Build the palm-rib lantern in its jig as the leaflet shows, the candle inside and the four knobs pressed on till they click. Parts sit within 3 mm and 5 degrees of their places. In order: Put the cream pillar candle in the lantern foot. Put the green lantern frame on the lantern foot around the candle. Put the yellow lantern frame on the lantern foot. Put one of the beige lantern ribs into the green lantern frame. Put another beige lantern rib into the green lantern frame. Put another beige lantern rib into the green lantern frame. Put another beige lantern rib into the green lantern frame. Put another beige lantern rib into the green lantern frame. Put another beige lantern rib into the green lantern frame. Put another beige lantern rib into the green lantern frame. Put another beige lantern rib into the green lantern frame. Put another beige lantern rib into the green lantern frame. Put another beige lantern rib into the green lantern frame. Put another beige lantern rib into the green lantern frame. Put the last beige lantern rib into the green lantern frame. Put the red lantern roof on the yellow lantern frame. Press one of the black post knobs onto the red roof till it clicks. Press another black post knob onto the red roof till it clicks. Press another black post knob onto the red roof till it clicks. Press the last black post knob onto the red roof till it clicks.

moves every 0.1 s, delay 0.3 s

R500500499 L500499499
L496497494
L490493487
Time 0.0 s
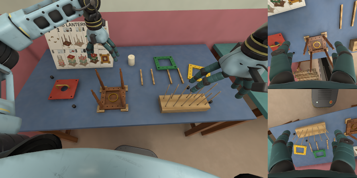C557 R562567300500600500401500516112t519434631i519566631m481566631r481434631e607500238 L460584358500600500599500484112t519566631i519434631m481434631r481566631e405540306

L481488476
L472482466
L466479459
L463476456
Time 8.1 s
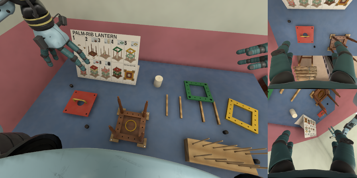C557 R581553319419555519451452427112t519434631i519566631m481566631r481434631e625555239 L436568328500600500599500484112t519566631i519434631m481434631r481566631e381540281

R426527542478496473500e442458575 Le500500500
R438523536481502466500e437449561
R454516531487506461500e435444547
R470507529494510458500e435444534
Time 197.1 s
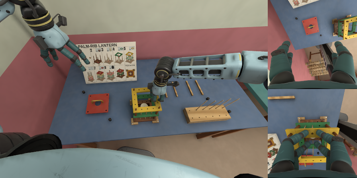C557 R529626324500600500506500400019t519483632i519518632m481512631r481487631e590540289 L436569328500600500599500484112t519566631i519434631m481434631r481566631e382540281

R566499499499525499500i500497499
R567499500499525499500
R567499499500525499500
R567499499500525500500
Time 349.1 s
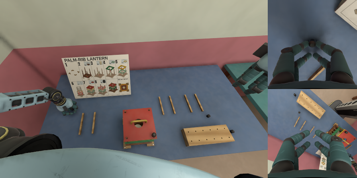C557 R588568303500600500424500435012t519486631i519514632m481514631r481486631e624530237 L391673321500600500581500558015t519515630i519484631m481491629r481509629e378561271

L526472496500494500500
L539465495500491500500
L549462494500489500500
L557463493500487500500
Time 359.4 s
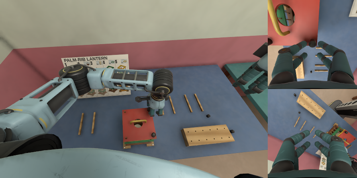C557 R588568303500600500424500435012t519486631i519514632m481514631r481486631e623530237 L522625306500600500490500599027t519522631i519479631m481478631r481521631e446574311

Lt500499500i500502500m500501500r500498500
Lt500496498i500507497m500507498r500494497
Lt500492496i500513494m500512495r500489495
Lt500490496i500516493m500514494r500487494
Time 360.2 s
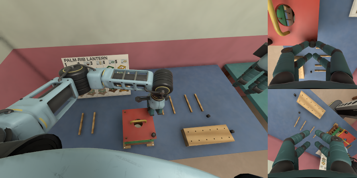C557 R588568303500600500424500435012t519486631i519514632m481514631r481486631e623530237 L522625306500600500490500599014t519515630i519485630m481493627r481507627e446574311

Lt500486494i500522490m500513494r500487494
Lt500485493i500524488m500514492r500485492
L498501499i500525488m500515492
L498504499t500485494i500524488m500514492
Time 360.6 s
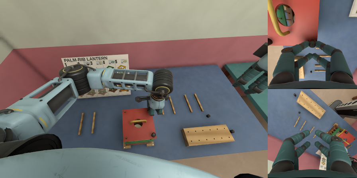C557 R588568303500600500424500435012t519486631i519514632m481514631r481486631e623530237 L522625306500600500490500599013t519515630i519485630m481494627r481506627e446574311

L499507499
L499510499
L499509499
hold
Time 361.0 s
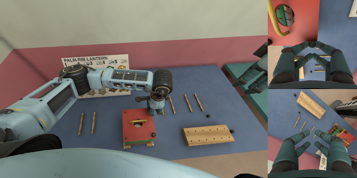C557 R588568303500600500424500435012t519486631i519514632m481514631r481486631e623530237 L522625306500600500490500599012t519514630i519485630m481495627r481506627e446574311

L499501499t499484494i500523489m500515492r500485492
L498496499i500523489
L499494500
L499493499t500484493
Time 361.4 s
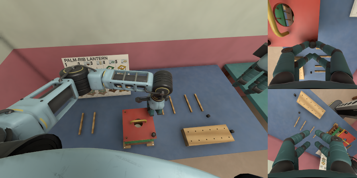C557 R588568303500600500424500435012t519486631i519514632m481514631r481486631e624530238 L522626306500600500490500599011t519514630i519487629m481495627r481506627e446575311

hold
Lt500487495i500522490m500512494r500488494
L499496499t500488495i500521491m500511495r500489495
Li500520491m500510495r500490495
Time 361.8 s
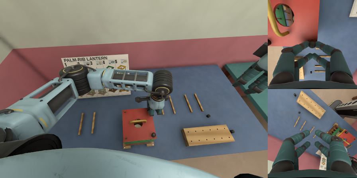C557 R588568303500600500424500435012t519486631i519514632m481514631r481486631e623530237 L522625306500600500490500599012t518514630i519485630m481495627r481506627e446574310

L499497500t500489495i500519491m500509495r500491495
Lt500490496i500518492m500508496r500492496
L499498500i500517493m500507497r500493497
L499500500t500491497
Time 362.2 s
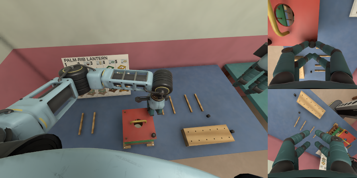C557 R588568303500600500424500435012t519486631i519514632m481514631r481486631e623530237 L522625306500600500490500599012t519514630i519485631m481494628r481506628e446574311

Lt500495498i500509497m500504498r500496498
Lt500500499i500500499m500500499r500500499
L499500499t500502500i500498500m500498500r500502500
Lt500503500i500496500m500496500r500504500
Lt500506500i500493500m500490501r500509501
Lt500507500i500495500m500489502r500511502
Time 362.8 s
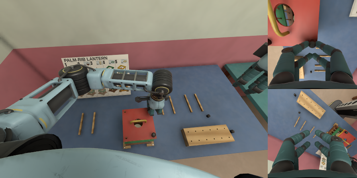C557 R588568303500600500424500435012t519486631i519514632m481514631r481486631e623530237 L522625306500600500490500599014t519515631i519485631m481494628r481507628e446574311

Lt500505500m500489502r500510502
Lt500501500m500493502r500508502
Lm500495501
Lm500497501
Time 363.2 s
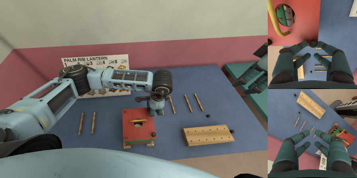C557 R588568303500600500424500435012t519486631i519514632m481514631r481486631e623530237 L522625306500600500490500599026t519521631i519479631m481486629r481514629e446574311

hold
hold
R501501500t500492500i500508500m500508500r500492500 L497489499
R504504501 L494479500
R509515503500501500500 L485467503
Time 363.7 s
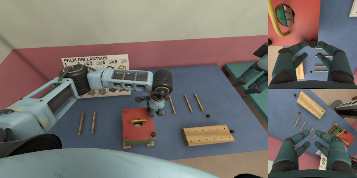C557 R588568303500600500424500435012t519486631i519514632m481514631r481486631e623530237 L522625306500600500490500599028t519522631i519478631m481478631r481521631e446574311

R513527505i500503499 L475461506
R517543507 L461461510e464472509
R520555508500502500500 L451463512e454469507
R522564508 L444466514e447472502
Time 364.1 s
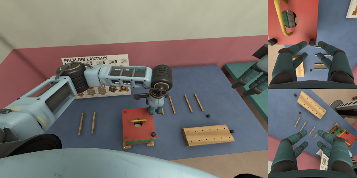C557 R590571304500600500424500435027t519479631i519522632m481521631r481479631e624531237 L520618307500600500490500599028t519522631i519478631m481478631r481521631e444572312

R523567508 L442468514e446477496
R523568508501502499500e502519502 L441468514e444474491
R523568508e501517506 L441468514e446471487
R523568508501502499500e501516508 L441468514
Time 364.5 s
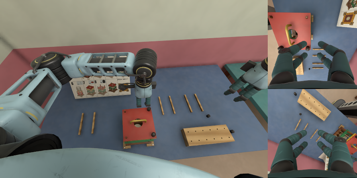C557 R597589307499600499423499437028t519478631i519522631m481522631r481478631e625536236 L505606311501600501490499599028t519522631i519478631m481478631r481521631e431564314

R524568509e500515512 L441468514
R524568509501502499500 L441468514
R524568509 L441468514
R523568509 L441469514499500501500
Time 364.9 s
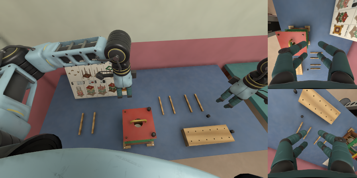C557 R605612310500600499421499438028t519478631i519522631m481522631r481478631e625542237 L486596315501600501490499599028t519522631i519478631m481478631r481521631e412555310

R523568509502501500500 L441468515
R523568508502502500500 L441468515
R523566508 L441468514
R520557507 L442468514
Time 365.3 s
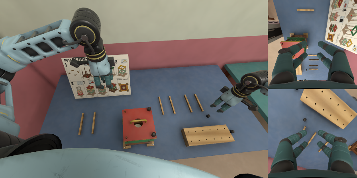C557 R613634313500600498420499439028t519478631i519522631m481522631r481478631e625546244 L467586320501600500490500599028t519522631i519478631m481478631r481521631e397550300

R516545506502501499500 L443469514
R510527504 L451473511
L460479508
L475486505
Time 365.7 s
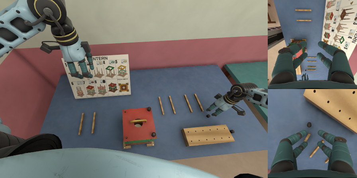C557 R620655316499600499419498441028t519478631i519522631m481522631r481478631e621553254 L448575325501600500490500599028t519522631i519478631m481478631r481521631e387547289

R500501499
hold
hold
L500500499
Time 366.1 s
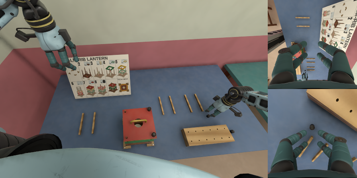C557 R622660317500600500419500441028t519478631i519522631m481522631r481478631e620557257 L436569328501600500490500599028t519522631i519478631m481478631r481521631e382545283

hold
hold
hold
L500500498
hold
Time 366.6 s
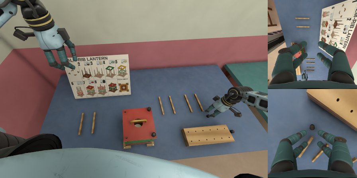C557 R622660317500600500419500441028t519478631i519522631m481522631r481478631e619557257 L436569328500600500490500599028t519522631i519478631m481478631r481521631e382545283

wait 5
R499511501
R498523502
R498531502
R499530501
R499522500500500499500
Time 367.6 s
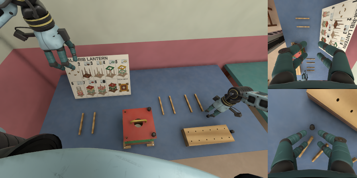C557 R622661317500600500419500441028t519478631i519522631m481522631r481478631e619557258 L436569328500600500490500599028t519522631i519478631m481478631r481521631e382545283

R500514499
R500507498
hold
hold
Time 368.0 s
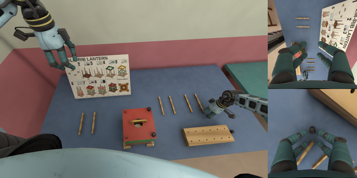C557 R622671318500600500419500441028t519478631i519522631m481522631r481478631e616563262 L436569328500600500490500599028t519522631i519478631m481478631r481521631e382545283

hold
Rt500505500i500496500m500495500r500505500
R499499499
Rt500505500i500496500m500495500r500505500
Rt500505500i500496500m500495500r500505500
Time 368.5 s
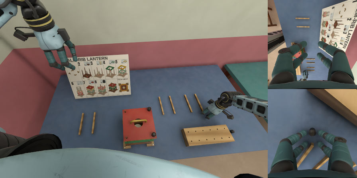C557 R622673318500600500419500441028t519478631i519522631m481522631r481478631e615565263 L436569328500600500490500599028t519522631i519478631m481478631r481521631e382545283

Rt500504500i500496500m500495500r500504500
Ri500496500
Rt500502499i500497499m500497499r500503499
Rt500503498i500495498m500497498r500504498
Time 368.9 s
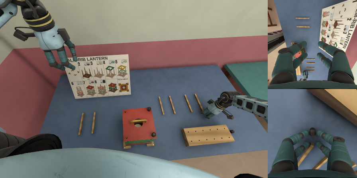C557 R622673318500600500419500441018t519484631i519518631m481517631r481483631e615565263 L436569328500600500490500599028t519522631i519478631m481478631r481521631e382545283

Rt500505498i500494498m500496498r500505498
hold
hold
R500489499
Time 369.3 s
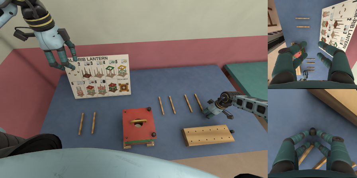C557 R622672318500600500419500441016t519485631i519517631m481513630r481487631e615565263 L436569328500600500490500599028t519522631i519478631m481478631r481521631e382545283

R498479499
R491474497500498500500
R481476494500496500500
R467476490500493501500
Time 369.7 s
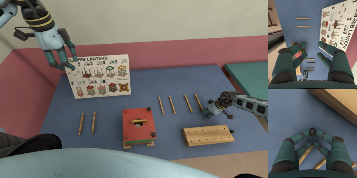C557 R622672318500600500419500441015t519486631i519517631m481510629r481490630e615564262 L436569328500600500490500599028t519522631i519478631m481478631r481521631e382545283

R455474487500490501500
R445471484500488501500
R439469482499487500500e507489487
R438467482499487500500
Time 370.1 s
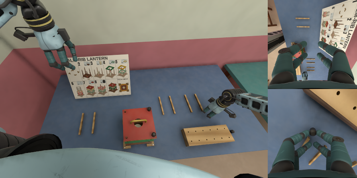C557 R617664317501600500421501439015t519486631i519517631m481510629r481491629e618558259 L436569328500600500490500599028t519522631i519478631m481478631r481521631e382545283

R438466482499487500500
R439465482500487501500
R438466481500487501500
R438466481500487501500
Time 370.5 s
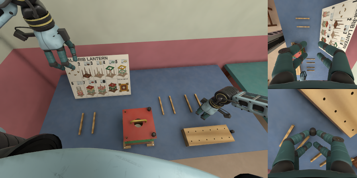C557 R599654311501600500430501428015t519486631i519517631m481510629r481491629e621554254 L436569328500600500490500599028t519522631i519478631m481478631r481521631e382545283

R438466480499487501500
R438466480499487501500
R439466480499487501500e488491526
R439467479499486500500e484488533
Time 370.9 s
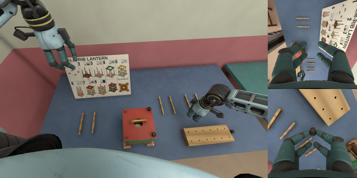C557 R579643306501600501442501419015t519486631i519517631m481510629r481491629e622551253 L436569328500600500490500599028t519522631i519478631m481478631r481521631e382545283

R439466479499486500500
R439467478499487501500
R439467479499487501500
R439468478499487501500
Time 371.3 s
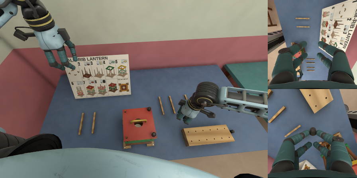C557 R559632299501600501454501411015t519486631i519517631m481510629r481491629e619549261 L436569328500600500490500599028t519522631i519478631m481478631r481521631e382545283

R439469478499487501500
R437474476499487501500t500503500i500493498e451488544
R436480476499486501500e444490543
R434488475499486501500e438496541
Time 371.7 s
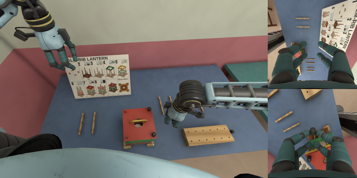C557 R539621293501600501468501405015t519486631i519517631m481510629r481491629e610545273 L436569328500600500490500599028t519522631i519478631m481478631r481521631e383545283

R433494474499486501500
R432499473500486501500
R432503473500486501500
R434509473500486501500
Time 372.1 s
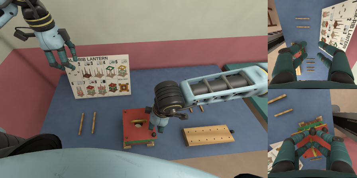C557 R519614285501600500483500402015t519485632i519516631m481510629r481491629e593542287 L436569328500600500490500599028t519522631i519478631m481478631r481521631e383545283

R437513474500486502500
R446516477499488502500
R458515482500491502500
R475510489
